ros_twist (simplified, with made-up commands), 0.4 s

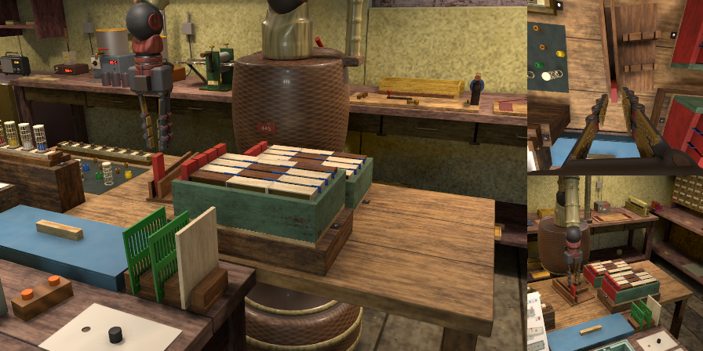R 539 -140 891, 0 1 -100, -13 99 1, 28. Base. Camera 1450 569 1211, -85 -40 -35, -42 91 -2

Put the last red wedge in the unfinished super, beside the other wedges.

twist: {linear: {x: -0.004, y: -0.004, z: -0.060}, angular: {x: -0.01, y: -0.01, z: 0.05}}
gripper: {position: 0.028}
cmd_vel: {linear: {x: 0.000, y: 0.000}, angular: {z: 0.000}}
